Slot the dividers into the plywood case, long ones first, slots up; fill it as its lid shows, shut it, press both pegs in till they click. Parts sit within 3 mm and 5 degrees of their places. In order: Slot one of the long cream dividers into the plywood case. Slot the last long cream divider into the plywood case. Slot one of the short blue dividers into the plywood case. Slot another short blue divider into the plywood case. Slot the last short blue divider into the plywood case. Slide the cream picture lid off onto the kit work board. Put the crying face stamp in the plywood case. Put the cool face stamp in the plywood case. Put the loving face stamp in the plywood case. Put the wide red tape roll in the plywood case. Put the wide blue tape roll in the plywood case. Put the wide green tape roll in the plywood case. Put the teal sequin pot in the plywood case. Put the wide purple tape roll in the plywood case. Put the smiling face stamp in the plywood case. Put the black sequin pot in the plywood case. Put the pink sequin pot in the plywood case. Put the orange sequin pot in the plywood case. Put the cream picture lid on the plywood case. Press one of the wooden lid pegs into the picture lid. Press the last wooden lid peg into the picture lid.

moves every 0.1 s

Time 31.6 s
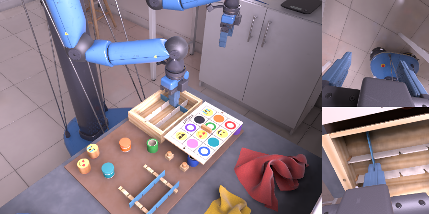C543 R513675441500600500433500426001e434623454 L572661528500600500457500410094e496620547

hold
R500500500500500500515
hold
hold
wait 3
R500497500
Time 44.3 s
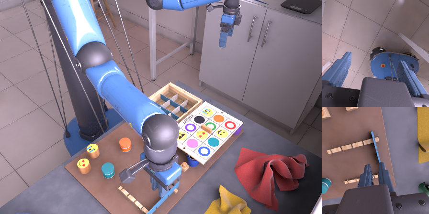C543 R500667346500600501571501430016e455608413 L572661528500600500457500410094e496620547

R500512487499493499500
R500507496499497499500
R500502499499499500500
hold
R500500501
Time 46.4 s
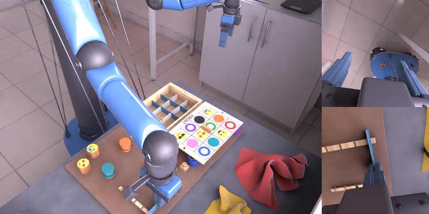C543 R501676345500600500574500433001e456606410 L572661528500600500457500410094e496620547

R500491500
R500481500
R500472500
R500467504500502500500
R499473522500513500500
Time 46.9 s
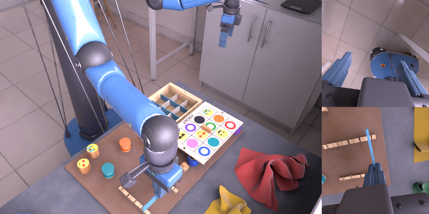C543 R501664346500600500571500430001e456607412 L572661528500600500457500410094e496620547

R498485542500524500500
R497494551501529500500
R497498552501530500500
R497500552501529501500
R497501552501529501500
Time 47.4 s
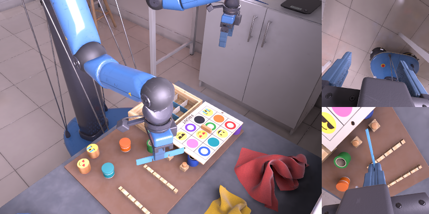C543 R499661374500600500526500403001e448617430 L572661528500600500457500410094e496620547

R498501552501530500500
R498501552500530500500
R497501552501530500500
R497501552501530500500
R497501551501530500500
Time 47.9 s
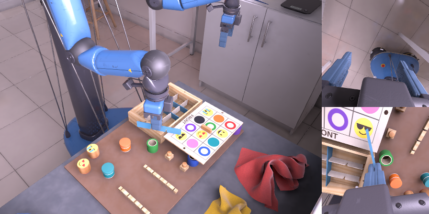C543 R497661402500600500470500405001e437622447 L572661528500600500457500410094e496620547

R497501551501529500500
R498501547501527500500
R498503541501524500500
R499506529501517500500
R500508517500509500500
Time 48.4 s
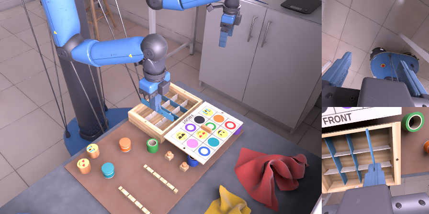C543 R496663422500600500434500425001e426624455 L572661528500600500457500410094e496620547

R500506507500504500500
hold
R500500500
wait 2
R500501500
R500504500
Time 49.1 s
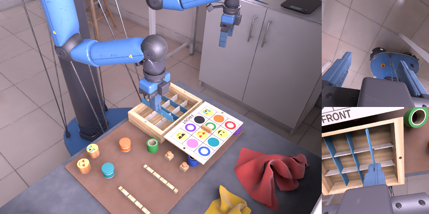C543 R496664423500600500433500426001e425624456 L572661528500600500457500410094e496620547

R500505500
R500505500
R500505500
R500505500
R500506500
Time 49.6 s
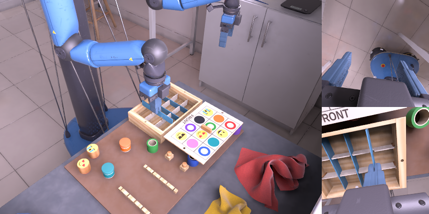C543 R496667423500600500433500426001e425623456 L572661528500600500457500410094e496620547

R500506500
R500505500
R500504500
R500504501
R499505501
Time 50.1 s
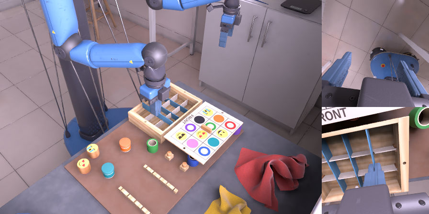C543 R496670423500600500433500426001e424623456 L572661528500600500457500410094e496620547

R499506500
R500506500
R500505500
R500505500
R500505500
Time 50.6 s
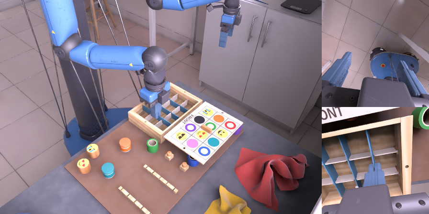C543 R496673423500600500433500426001e424623456 L572661528500600500457500410094e496620547

R500505500
R500505500
R500504500
hold
hold
R499500500501500500515
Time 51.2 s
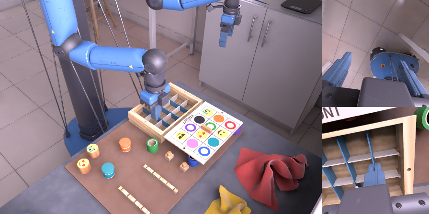C543 R496675423500600500433500426001e424623456 L572661528500600500457500410094e496620547

hold
hold
hold
R500500500
hold
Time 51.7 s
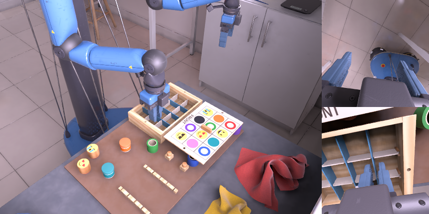C543 R496675423500600501433501426016e424623456 L572661528500600500457500410094e496620547

R500498500
R500491500
R500483500
R500478500
R504477498
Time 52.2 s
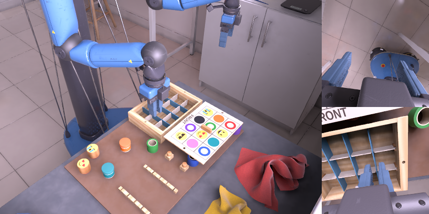C543 R496668423500600501433501426016e424623456 L572661528500600500457500410094e496620547

R524483487
R546489475500500500512
R558494470
R559496469
R555496471
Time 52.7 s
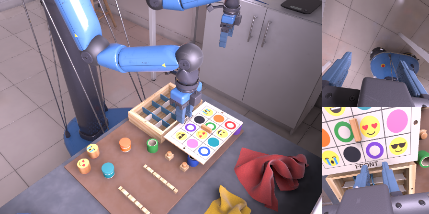C543 R523663410500600501433501426028e449620445 L572661528500600500457500410094e496620547

R548496474
R535496481
R522497488
R511499495
R503500499
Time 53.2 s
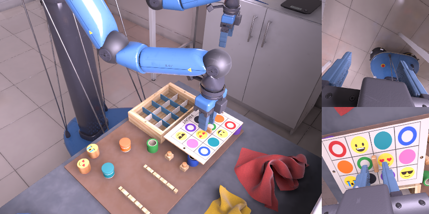C543 R537662402500600501433501426028e465613436 L572661528500600500457500410094e496620547

hold
hold
R499502500
R499504500
R500508500
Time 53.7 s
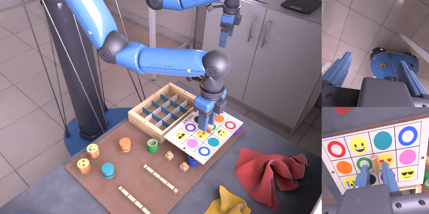C543 R536663402500600501433501426028e465613437 L572661528500600500457500410094e496620547

R500510500
R500508500
R500505500
hold
hold
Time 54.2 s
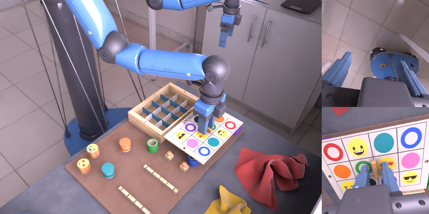C543 R536667402500600501433501426028e464613437 L572661528500600500457500410094e496620547

R499499500499500500472
hold
R500500501
hold
hold
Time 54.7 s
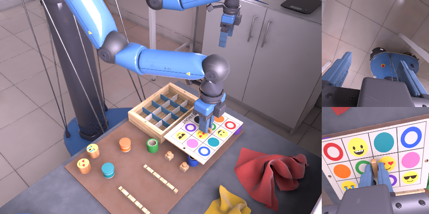C543 R536667402500600500433500426010e464613437 L572661528500600500457500410094e496620547

hold
hold
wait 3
R500494500
R497490497
R486490483
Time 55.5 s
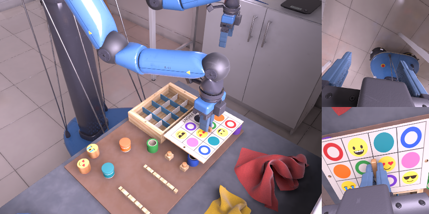C543 R536664402500600500433500426009e464613437 L572661528500600500457500410094e496620547

R472493468
R463496458
R459499453
R458500452
R458499452
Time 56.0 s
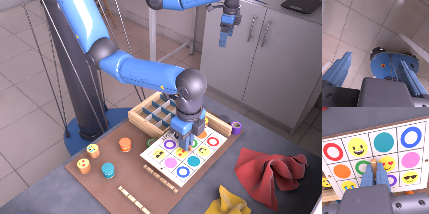C543 R517663379501600500433501426009e456615430 L572661528500600500457500410094e496620547

R459499452
R459500453
R461503456
R466507461
R478515473
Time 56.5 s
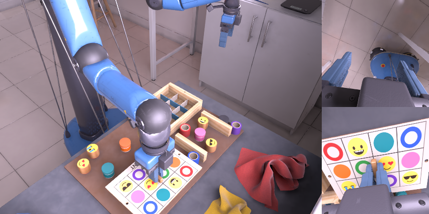C543 R496665355501600500433501426009e450613420 L572661528500600500457500410094e496620547

R489521487
R496521496
R500516500
R500509501
R500502500
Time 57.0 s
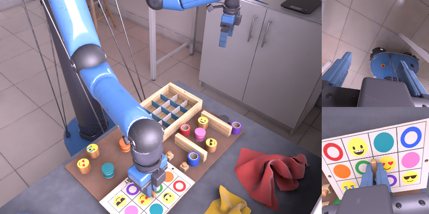C543 R493674351500600500433500426009e449613419 L572661528500600500457500410094e496620547

hold
hold
R500500500500500500511
hold
hold
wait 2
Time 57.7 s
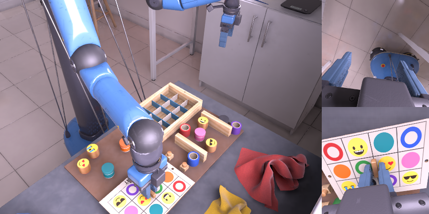C543 R493674351500600500433500426016e450612419 L572661528500600500457500410094e496620547

hold
R500499501
R500492500
R499484501
R491478508500496500500
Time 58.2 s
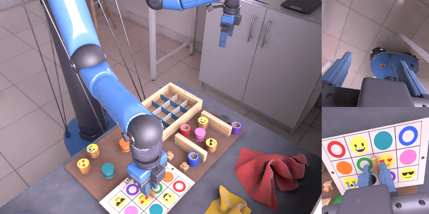C543 R492670352500600500433500425020e449613419 L572661528500600500457500410094e496620547

R480477517501490500524
R469485526501485500500
R461494534500481500500
R457499538500479500500
R457500538500478501500
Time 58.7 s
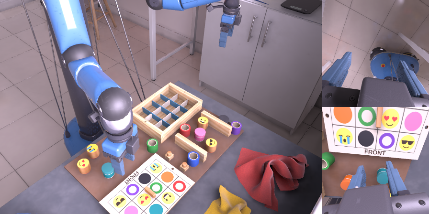C543 R473664368501600499460500408044e437620435 L572661528500600500457500410094e496620547

R457501537501478501500
R458501537501478501500
R461502535500480501500
R465504530500483500500
R476507521501488500500
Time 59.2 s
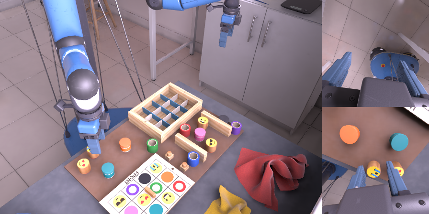C543 R453665385501600500495500400044e425623457 L572661528500600500457500410094e496620547

R487508512501494501500
R495506504500497501500
hold
hold
hold
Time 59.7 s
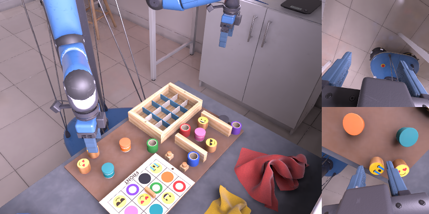C543 R451667387500600500500500400044e424623461 L572661528500600500457500410094e496620547

R499505500500501500500
R499510499500502500500
R500512499500502500500
R500511499
R500508500
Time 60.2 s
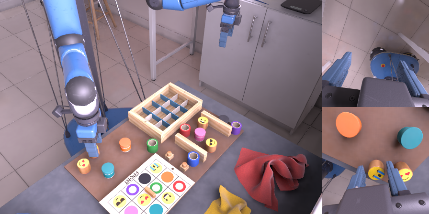C543 R450673387500600500497500400044e424623461 L572661528500600500457500410094e496620547

R500504500
R500502501
hold
R500500500
R500500499500500500497
hold
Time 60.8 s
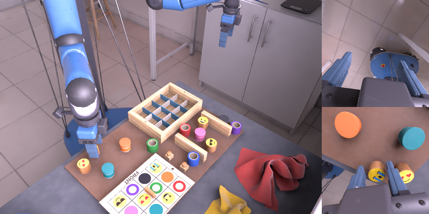C543 R450673387500600500497500400044e424623462 L572661528500600500457500410094e496620547

hold
hold
hold
R500499501500500500497
hold
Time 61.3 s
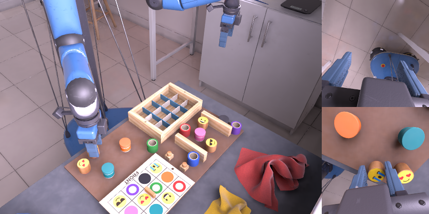C543 R450673387500600500497500400038e424623462 L572661528500600500457500410094e496620547

R500500500500500500497
hold
R500500500500500500497
hold
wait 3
R500491500
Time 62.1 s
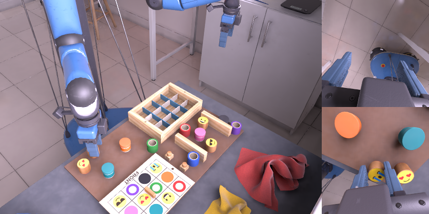C543 R450673387500600500497500400035e424623462 L572661528500600500457500410094e496620547

R501482501
R505472505500504500500
R511468512500509500500
R522476523500516500500
R530488533501522500500
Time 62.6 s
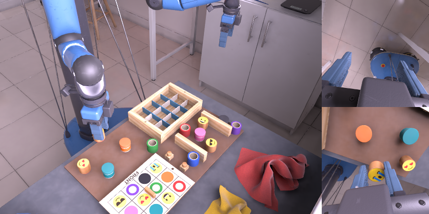C543 R456660392500600500484500401035e423623462 L572661528500600500457500410094e496620547

R535495537501525500500
R536499538500527500500
R536501539500527500500
R536501539501527499500
R536500539501527499500
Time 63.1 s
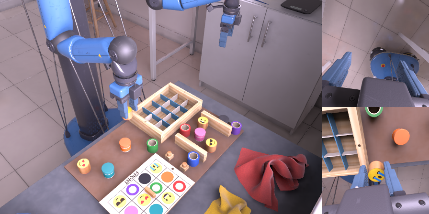C543 R477659415499600500435499424035e417623463 L572661528500600500457500410094e496620547

R537500539501527499500
R537500539501527499500
R537500539501527500500
R537500539501527500500
R536501538500526499500
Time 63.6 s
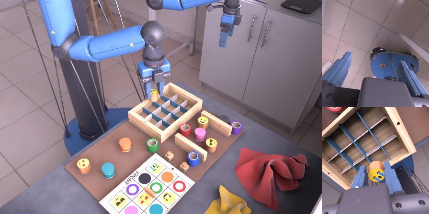C543 R497659437499600500406499466035e422623456 L572661528500600500457500410094e496620547

R533501535500524499500
R530501531501522499500
R522502523501516499500
R514504514501510500500
R506503507501505500500
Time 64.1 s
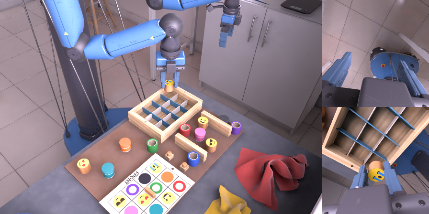C543 R509660449499600500400499495035e432623455 L572661528500600500457500410094e496620547

hold
hold
R500500500
hold
R500502500500499500500
R500505500
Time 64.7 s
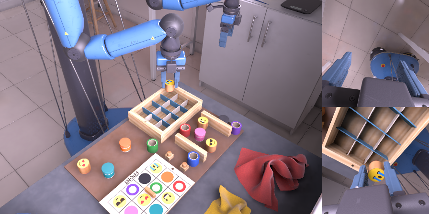C543 R509661450500600500400500495035e432623455 L572661528500600500457500410094e496620547

R500512500
R500518500
R500521500
R500520500
R500513500
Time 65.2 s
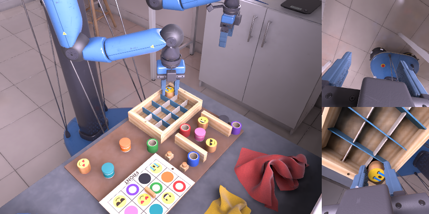C543 R509670450500600500400500495035e430623455 L572661528500600500457500410094e496620547

R500506500500500500503
hold
hold
hold
hold
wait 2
